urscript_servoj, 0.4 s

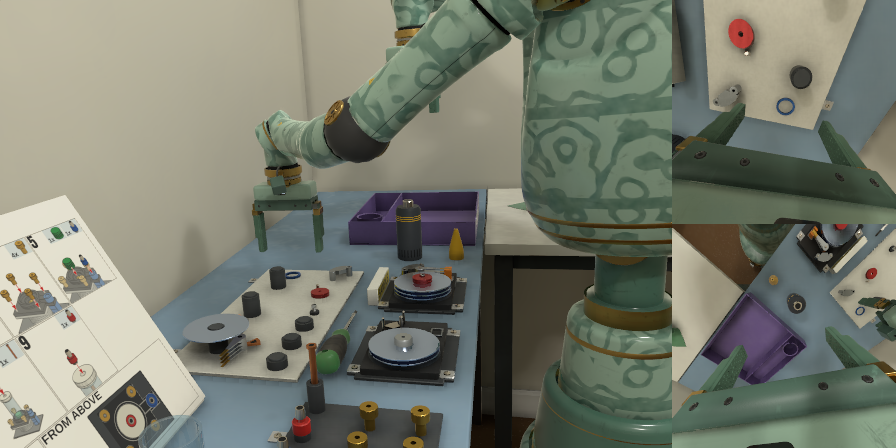R joints 104 28 -101 103 -111 97 -127, 435 -89 295, -1 2 -100, 15 99 2, 110. L joints 52 11 -43 55 72 -109 -4, 555 176 65, -1 0 -100, 90 43 -1, 103. Torso joints 418. Base. Camera -215 918 380, 64 -73 -25, -76 -64 -7
servoj([1.8160, 0.4802, -1.7577, 1.7974, -1.9367, 1.6984, -2.2188]) # right
rq_move(0) # right
servoj([0.9012, 0.1970, -0.7463, 0.9512, 1.2574, -1.9048, -0.0748]) # left
rq_move(16) # left
set_torso([0.418])
set_base([0.000, 0.000, 0.0000])

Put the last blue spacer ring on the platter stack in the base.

servoj([0.9123, 0.1862, -0.7489, 0.9200, 1.2391, -1.8748, -0.0949]) # left
set_base([0.000, 0.000, -0.0003])
